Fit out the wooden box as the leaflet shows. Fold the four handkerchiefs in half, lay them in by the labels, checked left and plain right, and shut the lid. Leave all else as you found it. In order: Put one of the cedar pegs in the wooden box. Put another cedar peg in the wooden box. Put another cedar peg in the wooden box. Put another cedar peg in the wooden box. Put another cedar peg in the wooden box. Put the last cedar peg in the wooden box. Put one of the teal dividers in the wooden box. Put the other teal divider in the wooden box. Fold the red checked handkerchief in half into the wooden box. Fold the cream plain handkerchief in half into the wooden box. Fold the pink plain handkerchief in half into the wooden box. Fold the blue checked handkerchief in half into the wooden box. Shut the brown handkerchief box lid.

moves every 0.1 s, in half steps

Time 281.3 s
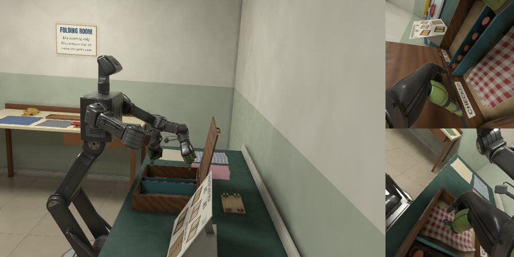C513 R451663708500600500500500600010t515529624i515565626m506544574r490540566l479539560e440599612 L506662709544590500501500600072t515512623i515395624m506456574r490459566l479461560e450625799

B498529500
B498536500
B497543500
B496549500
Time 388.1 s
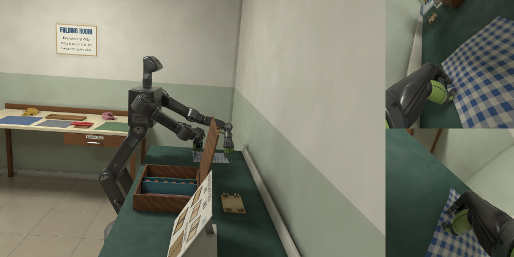C513 R514693857500600501497499600014t515520625i516556627m506543575r490540566l479539560e493628763 L573692858500600500498500600004t516467623i516439623m506457571r490460563l479461557e505624889

Rt500506499m500500499 Lm500500497r500500497l501499498
Rt500508499i501493498m500500497r500500498l500501498 Lt500498500i500502500m500500497l500500498
Rt501510498i502492497r500500497l501500497 L494504503t500498500i500502500m500500497r500500497l500500498
Rt501511498i502492496m500500497l501500497 L494504503i500502500m500500497l500500498
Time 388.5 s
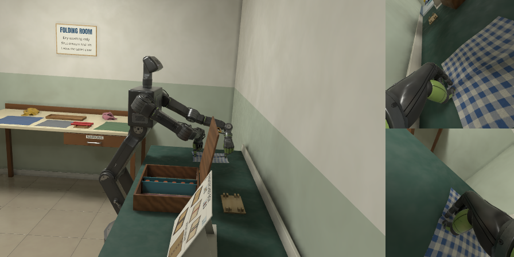C513 R515693856500600499497501600003t515526624i518543623m506543572r490540564l479539558e494627763 L573693857500600500498500600000t516462622i516442623m506457568r490460560l479460554e505625889

Rt501511498i501494497m500500497r500500497l501501497 L494506503t500498500i500503500m500500497r500499497l500499498
R496504500m500500497r500500497l501500497 Lt500497500m500500497l500499498
Rt500512498m500500497l500500498 Lm500499498
Rm500500497r500500497l500500498 L494508503t500496499i500504499m500499498r500499499l500499499
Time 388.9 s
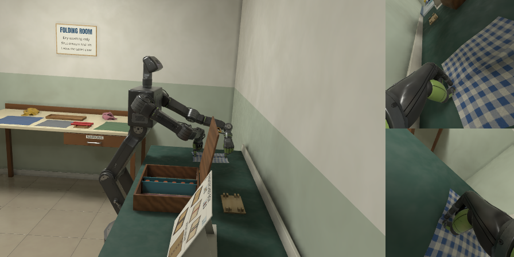C513 R514693856500600499497501600001t515526624i518541622m506543569r490540561l479539554e494627763 L573693857501600500498500600000t516461623i516442624m506456564r490459557l478459552e505625889

Rt501512498m500500497l500500498 Lt500496499i501504499m500499499l500499499
Rm500500497r500501497l500501498 Lm500499499
Rm500500497 Lr499499499
Rm500501498l500501499 Lt500496499
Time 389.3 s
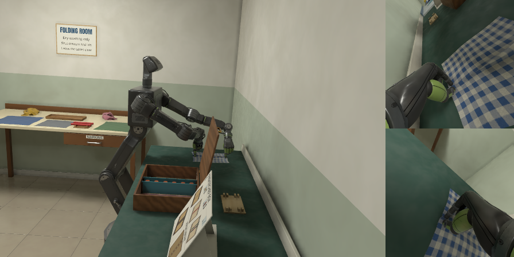C513 R514693856500600499497501600000t515527624i518542622m506543565r490541558l479540552e494627763 L573693857501600500498500600000t516461623i516442624m506455563r490458557l478458551e505625889

Rm500501498r500501499l500501499 L494506503i500505499r500499499
Rm500501499
Rm500501499r499501499l500501499 L494508505t500496499
Rr499501499 Lt500495499i501505499
hold
Rr500501499 Li501506498
Lt500495498
L494508503
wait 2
R496502502t501514497i501493497 Lt500492498i501508498
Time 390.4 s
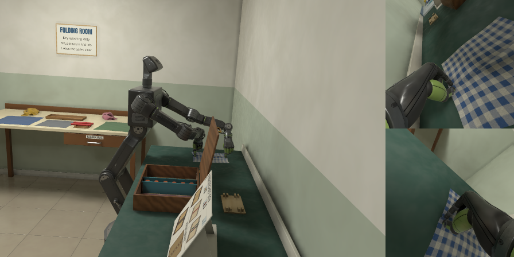C513 R514693856500600499497501600001t515527624i518542622m506545563r490543556l478542551e494627763 L573692857501600500498500600000t516460623i516443624m506455563r490457556l478458551e505625889

L494506505i501509497
R496500502t501514496i501492496 L494504505t501492497
R496498500t501515496 L494502503t501492497
R498494500 L494498503
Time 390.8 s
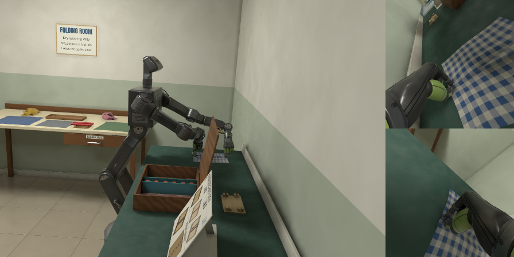C513 R514693856500600499497501600000t515528624i518542622m506545563r490543556l478542551e494627763 L573692857500600500498500600000t516459623i516443624m506455562r490457556l478458551e505625889

R498490500 L494494503
R496484498 L496488500
R496480496 L496480498
R498472496 L496470496
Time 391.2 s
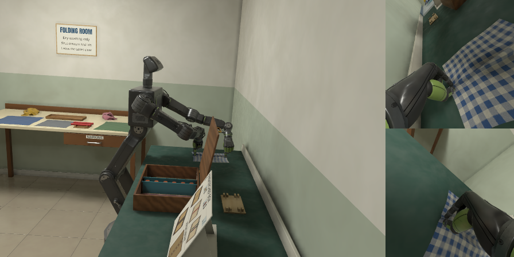C513 R514690856500600499497501600000t515529624i518543623m506545563r490543556l478542551e494626762 L573690858500600500497500600000t516459623i516444624m506455562r490457556l478458551e504625891

R498462496 L496460498
R496450496 L496448496500500496500
R493442495 L491440493499500490500
R493438491 L489438491501500488500
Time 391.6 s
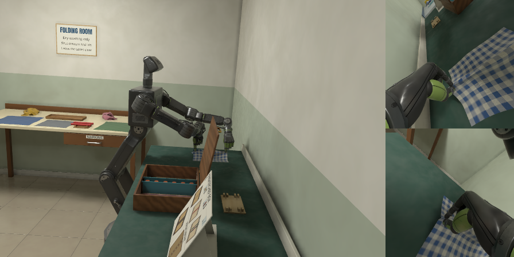C513 R514681856500600500497500600000t515529624i518543623m506545563r490543556l478542551e496622760 L573680857504600500498500600000t516459623i516444624m506455562r490457556l478458551e502624898

R493438491 L489436491500500486500
R490440487e512468483 L488436487500500484500
R488442485e512466483 L486440483500500482500
R486442481502500500500 L481444478500500484500
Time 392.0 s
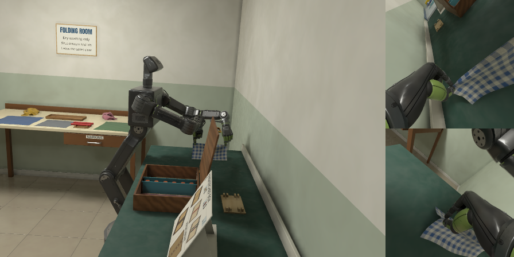C513 R513668853500600500497500600000t515529624i518543623m506545563r490543556l478542551e499615756 L571667855516599501498500600000t516459623i516444624m506455562r490457556l478458551e498623907

R483446476 L479448474500500486500
R479452472 L479452470500500486500e492490519
R476454468 L476454464501500488500
R474458463 L471456461501500490500
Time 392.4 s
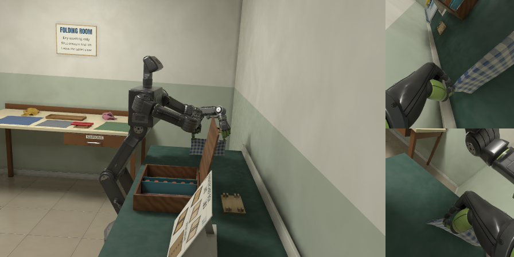C513 R509657848500600500497500600000t515529624i518543623m506545563r490543556l478542551e500610749 L567657849526597501497499600000t516459623i516444624m506455562r490457556l478458551e496621912

R471460461 L469460457499500492500
R471462459 L471460457499500492500
R471462459 L471460457501500492500
R471462459 L469462455501500492500
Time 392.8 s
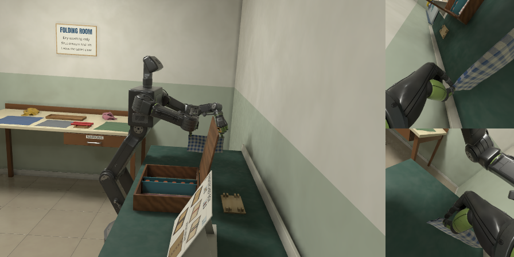C513 R503649839500600501497499600000t515529624i518543623m506545563r490543556l478542551e499607740 L562648839532595501497500600000t516459623i516444624m506455562r490457556l478458551e496621912

R469462457 L469462455501500490500
R469462457 L471460457499500490500
R471464459 L471462459499502492500
R476470468 L476470466501502494500
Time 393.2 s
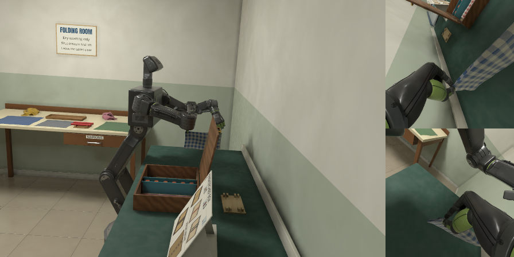C513 R497641831500600501497499600000t515529624i518543623m506545563r490543556l478542551e497603732 L556640830538592501498500600000t516459623i516444624m506455562r490457556l478458551e498620910

R483478478 L483478476502500496500
R491488489 L490488487
R496496496
hold
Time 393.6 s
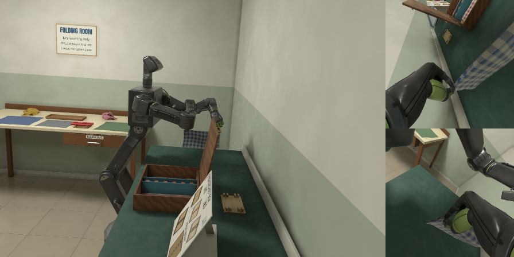C513 R495639828500600500497500600000t515529624i518543623m506545563r490543556l478542551e496601729 L554638827540592502498499600000t516459623i516444624m506455562r490457556l478458551e499619909

hold
hold
hold
L500500500
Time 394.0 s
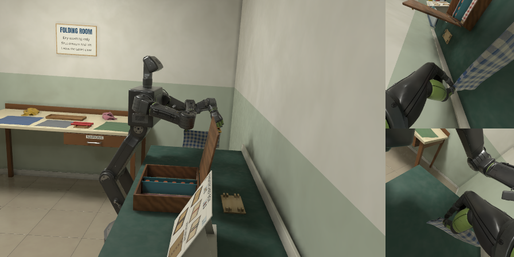C513 R495639828500600500497500600000t515529624i518543623m506545563r490543556l478542551e496602729 L554638827540592502498499600000t516459623i516444624m506455562r490457556l478458551e499619909

hold
hold
hold
hold
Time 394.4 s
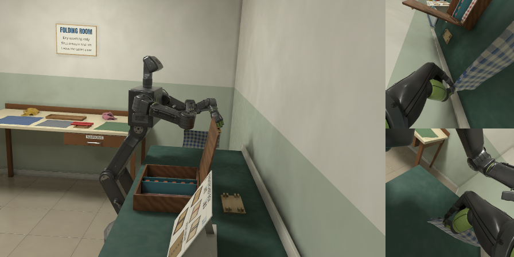C513 R495639828500600500497500600000t515529624i518543623m506545563r490543556l478542551e496602729 L554638827540592502498499600000t516459623i516444624m506455562r490457556l478458551e499619909

hold
hold
hold
hold
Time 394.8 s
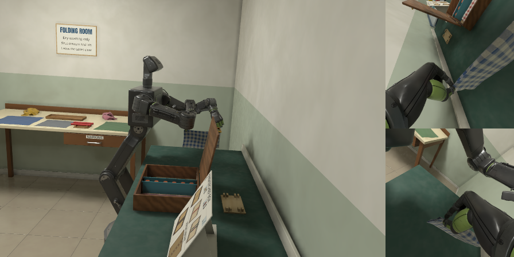C513 R495639828500600500497500600000t515529624i518543623m506545563r490543556l478542551e496602729 L554638827540592502498499600000t516459623i516444624m506455562r490457556l478458551e499619909

hold
hold
hold
hold
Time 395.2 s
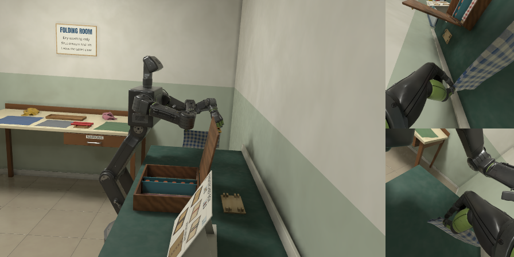C513 R495639828500600500497500600000t515529624i518543623m506545563r490543556l478542551e496602729 L554638827540592502498499600000t516459623i516444624m506455562r490457556l478458551e499619909

hold
B497495500
B490487500
B481476500
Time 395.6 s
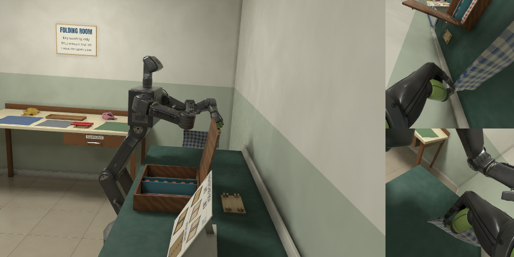C513 R494639827500600500497500600000t515529624i518543623m506545563r490543556l478542551e494601727 L553639826540592501498500600000t516459623i516444624m506455562r490457556l478458551e497619907

B474467500
B468459499
B464454499
B462450500
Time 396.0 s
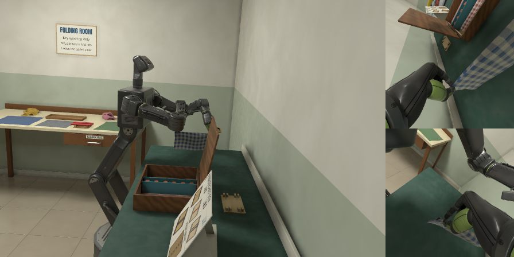C513 R478639810500600500498500600000t515529624i518543623m506545563r490543556l478542551e479601711 L537638809540592501498499600000t516459623i516444624m506455562r490457556l478458551e482619891

B461449500
B462451500
B465455499
B469460499
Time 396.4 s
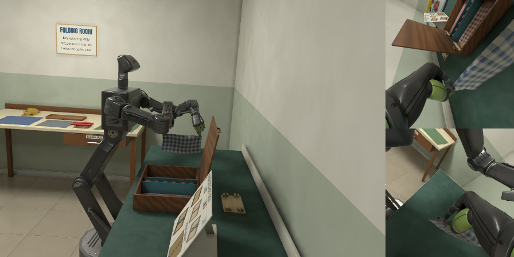C513 R459639791500600500498500600000t515529624i518543623m506545563r490543556l478542551e461602693 L518638790540592502498499600000t516459623i516444624m506455562r490457556l478458551e463619872

R500500502500502500500 B475467500
B482476500
R503500506500500500500 B489487500
B496494500
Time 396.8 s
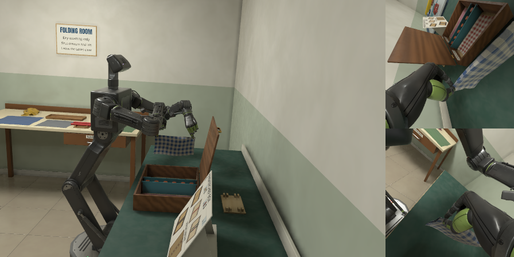C513 R450639780500600501498499600000t515529624i518543623m506545563r490543556l478542551e451602683 L508638779540592502498499600000t516459623i516444624m506455562r490457556l478458551e454619862

B501490500
B504477500
B504462500
B505451500
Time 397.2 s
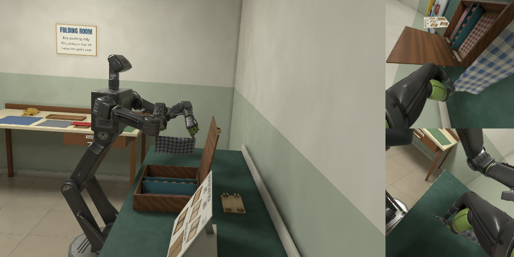C513 R451639775500600500498500600000t515529624i518543623m506545563r490543556l478542551e450602673 L510639774540592501498500600000t516459623i516444624m506455562r490457556l478458551e454619853

B505445499
B505443499
R499498508 B505445500
B505452501
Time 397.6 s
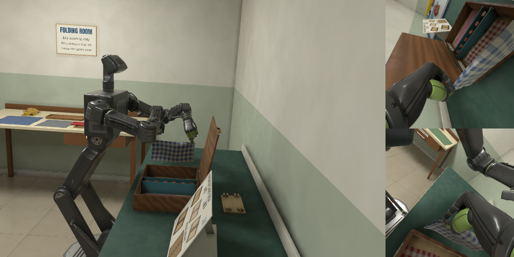C513 R449639747500600501498499600000t515529624i518543623m506545563r490543556l478542551e450602649 L508638746540592502498499600000t516459623i516444624m506455562r490457556l478458551e453619829

B504462500
B503474499
B501488500
hold
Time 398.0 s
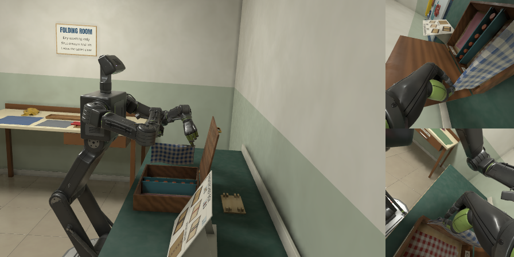C513 R449639734500600501498499600000t515529624i518543623m506545563r490543556l478542551e450602637 L508638734540592502498499600000t516459623i516444624m506455562r490457556l478458551e453619817

hold
hold
hold
hold
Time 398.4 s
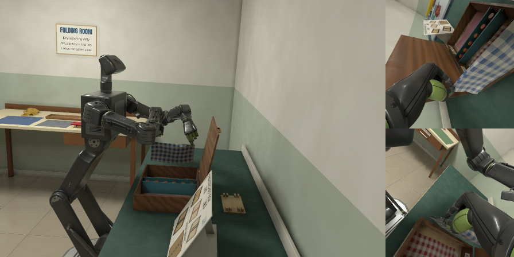C513 R449639737500600500498500600000t515529624i518543623m506545563r490543556l478542551e450602637 L508638737540592501498500600000t516459623i516444624m506455562r490457556l478458551e453619817

hold
hold
hold
hold
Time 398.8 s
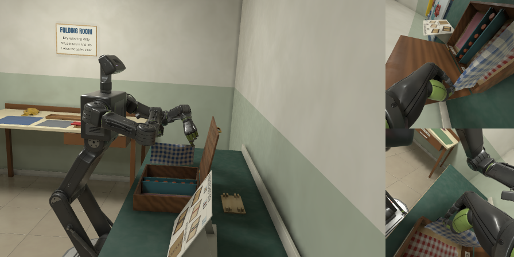C513 R449639736500600501498499600000t515529624i518543623m506545563r490543556l478542551e450602637 L508638735540592501498499600000t516459623i516444624m506455562r490457556l478458551e453619817

hold
hold
hold
hold
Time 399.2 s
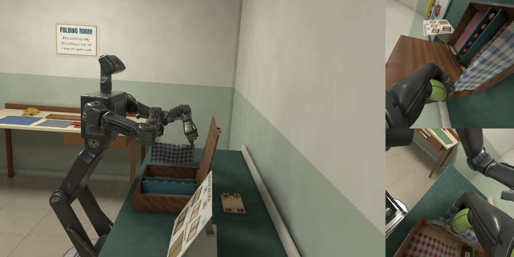C513 R449639736500600501498499600000t515529624i518543623m506545563r490543556l478542551e450602637 L508638735540592501498499600000t516459623i516444624m506455562r490457556l478458551e453619817

hold
hold
R498498498 L498498496
R497498488 L497498488500500498500
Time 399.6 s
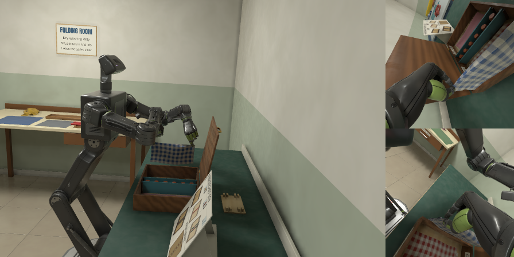C513 R449639736500600501498499600000t515529624i518543623m506545563r490543556l478542551e450602637 L508638735540592501498499600000t516459623i516444624m506455562r490457556l478458551e453619817

R498500480 L496498480499500494500
R497504474 L495502474499500492500
R497508472498500500500 L495508472499500492500
R495518478 L496516480
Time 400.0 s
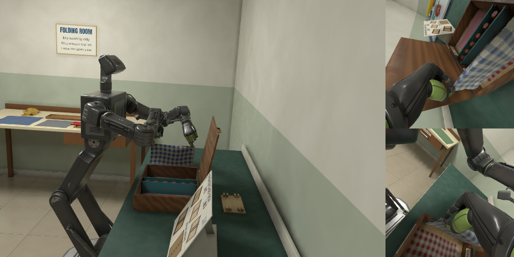C513 R449640731500600500498500600000t515529624i518543623m506545563r490543556l478542551e447602633 L508639731544590501498500600000t516459623i516444624m506455562r490457556l478458551e454621815

R497526488 L497524488500500496500
R498532496 L500530496
R498534502 L498534500
R499534506 L499534506
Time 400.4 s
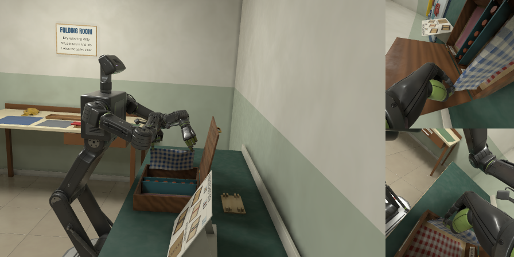C513 R449647730500600500498500600000t515529624i518543623m506545563r490543556l478542551e446606631 L508646729546589501498500600000t516459623i516444624m506455562r490457556l478458551e452624815

R497532508 L497534510
R497534512 L498532514
R498530514 L498530514
R497524512 L499522512
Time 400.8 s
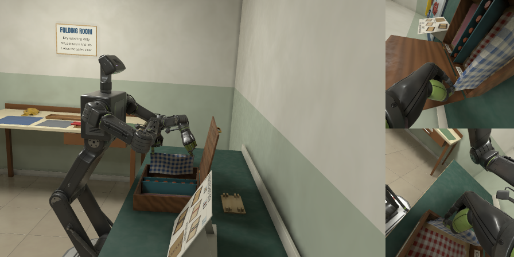C513 R449654733500600500498500600000t515529624i518543623m506545563r490543556l478542551e446611634 L508653732546589501498500600000t516459623i516444624m506455562r490457556l478458551e449627817

R497516508 L499516508
R498506504 L498506504
R498500500
hold
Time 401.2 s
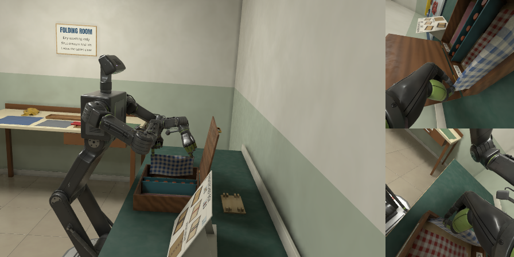C513 R449656734500600500498500600000t515529624i518543623m506545563r490543556l478542551e446612635 L508655733546589501498500600000t516459623i516444624m506455562r490457556l478458551e448627818

hold
hold
hold
hold
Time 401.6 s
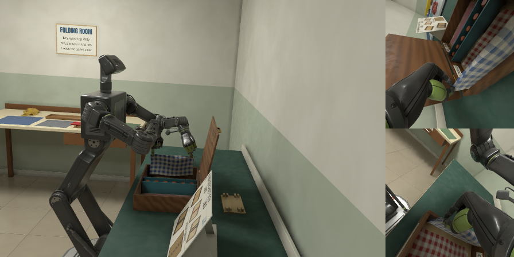C513 R449656734500600500498500600000t515529624i518543623m506545563r490543556l478542551e446612635 L508655733546589501498500600000t516459623i516444624m506455562r490457556l478458551e448627818

hold
R498500498 L498500498
R497508494 L497506494
R497516490 L497516488
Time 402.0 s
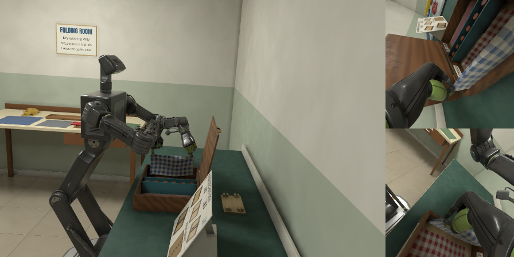C513 R449657734500600500498500600000t515529624i518543623m506545563r490543556l478542551e445613635 L508656733546589501498500600000t516459623i516444624m506455562r490457556l478458551e447628818

R496524484 L496524482502500498500
R497528478 L497528478
R499530474 L497530476500500498500
R499528474 L497528474
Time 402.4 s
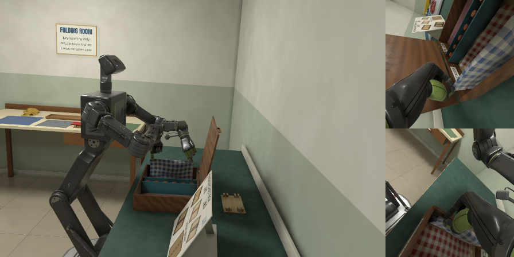C513 R449663730500600500498500600000t515529624i518543623m506545563r490543556l478542551e442615631 L508662729547588501498500600000t516459623i516444624m506455562r490457556l478458551e447631814

R499528474 L497528474
R497528474 L499528474
R497528474 L497528474
R497528474 L497526474
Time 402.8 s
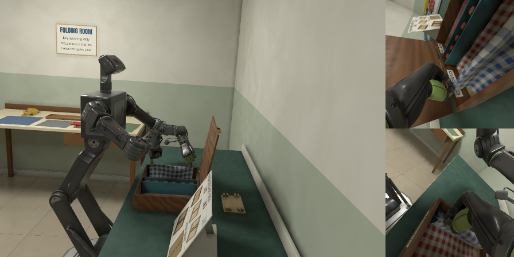C513 R449670724500600500498500600000t515529624i518543623m506545563r490543556l478542551e438618626 L508669723547588501498500600000t516459623i516444624m506455562r490457556l478458551e447634810

R499528472 L499526474
R499528472 L499528474
R497528474 L497528474
R499528474 L497528474500500498500
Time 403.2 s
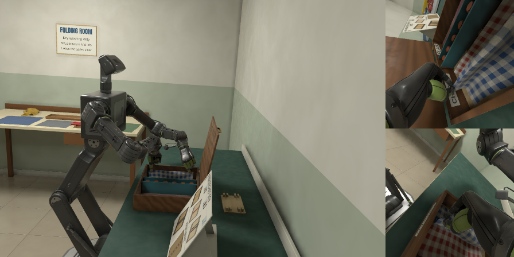C513 R449676718500600500498500600000t515529624i518543623m506545563r490543556l478542551e433620622 L508675718547588501498500600000t516459623i516444624m506455562r490457556l478458551e447637805

R499528474e486498484 L499526474
R499526474 L499526474
R499522472 L497522470
R498520468 L496518468
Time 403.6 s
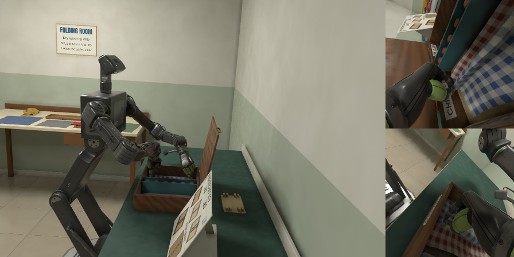C513 R449682712500600500498500600000t515529624i518543623m506545563r490543556l478542551e430620618 L508681712547588501498500600000t516459623i516444624m506455562r490457556l478458551e447640799

R498514466 L498514466
R498510466 L498510466
R497508472 L499506472
R498506480 L498504480
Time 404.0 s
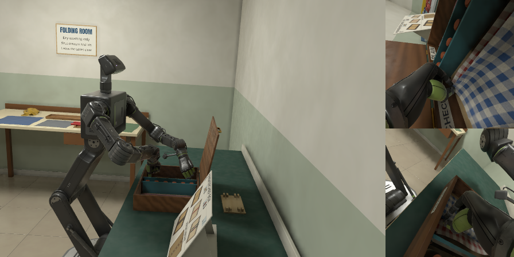C513 R449685705500600500498500600000t515529624i518543623m506545563r490543556l478542551e425619613 L508684704547588501498500600000t516459623i516444624m506455562r490457556l478458551e448642792

hold
L498498498
R498498502
hold
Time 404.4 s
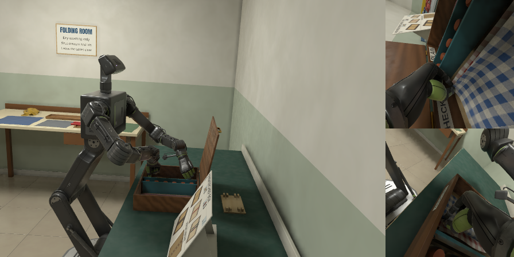C513 R449686704500600500498500600000t515529624i518543623m506545563r490543556l478542551e424619613 L508685703547588501498500600000t516459623i516444624m506455562r490457556l478458551e448642791

L498498502
hold
R498498502 L498498504
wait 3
Rt501513497i501494497m500500501r500500501l500500501 Lt500494498i501506498m500500501r499500501
